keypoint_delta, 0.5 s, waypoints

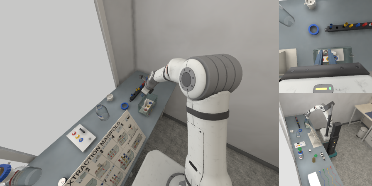R 28 560 523, -32 92 21, 52 -2 85, 15. Base. Head 33 46. Camera 755, 0 72 69, 100 0 0

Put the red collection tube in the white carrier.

R530529446503500502498501495 B500500500
